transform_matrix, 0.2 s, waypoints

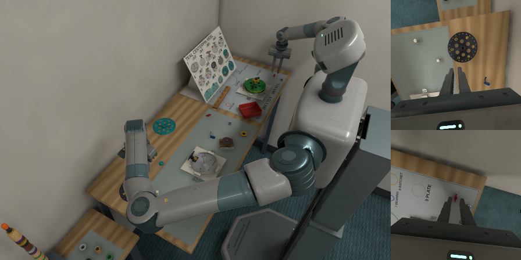R 385 -831 48, 1 -7 -100, -99 -12 0, 24. L 632 235 108, 0 0 -100, 100 0 0, 13. Base. Camera 85 754 1139, 33 -59 -73, -87 -49 -1
right matrix: 0.119 -0.993 0.012 0.385 -0.990 -0.120 -0.068 -0.831 0.069 -0.003 -0.998 0.048; gripper: 0.024
left matrix: -0.004 1.000 -0.002 0.632 1.000 0.004 0.001 0.235 0.001 -0.002 -1.000 0.108; gripper: 0.013
base: 0.000 0.000 0.000

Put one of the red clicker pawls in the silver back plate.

right matrix: 0.120 -0.993 0.011 0.385 -0.990 -0.120 -0.068 -0.828 0.068 -0.003 -0.998 0.048
left matrix: -0.004 1.000 -0.002 0.632 1.000 0.004 -0.001 0.234 -0.001 -0.002 -1.000 0.108
